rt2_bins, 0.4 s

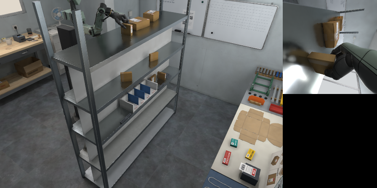R -16 -746 840, 0 -76 -65, 100 0 1, 26, tips 19 33 149, 31 78 150, 8 78 150, -14 51 68. Base. Camera -1543 -1897 1440, 68 44 -58, 54 -84 1

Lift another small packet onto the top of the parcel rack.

0 128 128 129 128 128 128 197 126 113 132 129 136 130 128 135 130 128 128 128 128 128 128
